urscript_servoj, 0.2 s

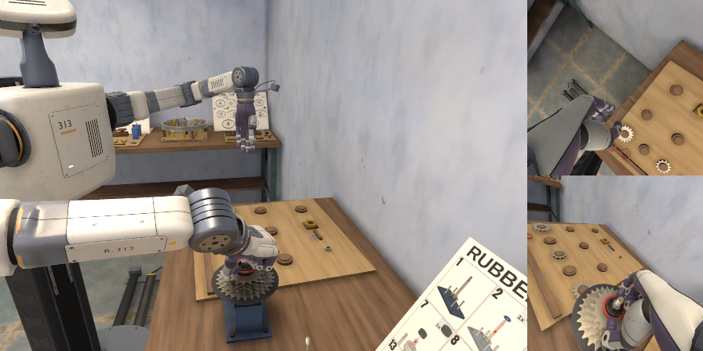R joints 89 48 -97 84 121 -50 -28, 593 -161 129, -18 19 -97, 57 82 5, 23, tips 16 21 107, 16 73 108, 6 44 67, -10 42 59, -22 40 53. L joints 95 77 -80 106 100 -100 131, 470 363 239, 12 -67 -74, 13 -73 68, 31, tips 24 -57 117, 21 -103 125, 4 -103 125, -12 -104 122, -28 -102 103. Torso joints 682. Base. Camera 734 -654 526, -19 91 -36, 98 21 0
servoj([1.5457, 0.8321, -1.6934, 1.4674, 2.1146, -0.8730, -0.4836]) # right
rq_move(194) # right
set_thumb([0.016, 0.021, 0.107]) # right
set_index([0.016, 0.073, 0.108]) # right
set_middle([0.006, 0.044, 0.067]) # right
set_ring([-0.010, 0.042, 0.059]) # right
set_little([-0.022, 0.040, 0.053]) # right
servoj([1.6635, 1.3380, -1.4003, 1.8459, 1.7404, -1.7527, 2.2808]) # left
rq_move(172) # left
set_thumb([0.024, -0.057, 0.117]) # left
set_index([0.021, -0.103, 0.125]) # left
set_middle([0.004, -0.103, 0.125]) # left
set_ring([-0.012, -0.104, 0.122]) # left
set_little([-0.028, -0.102, 0.103]) # left
set_torso([0.682])
set_base([0.000, 0.000, 0.0000])

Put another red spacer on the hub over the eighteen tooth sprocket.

servoj([1.5374, 0.8304, -1.6927, 1.4646, 2.1125, -0.8686, -0.4875]) # right
rq_move(234) # right
set_thumb([0.016, 0.024, 0.106]) # right
set_index([0.017, 0.069, 0.107]) # right
set_ring([-0.011, 0.042, 0.059]) # right
set_little([-0.021, 0.040, 0.053]) # right
rq_move(173) # left
set_middle([0.004, -0.104, 0.126]) # left
set_ring([-0.013, -0.104, 0.122]) # left
set_little([-0.028, -0.102, 0.104]) # left
set_base([0.000, 0.000, -0.0003])
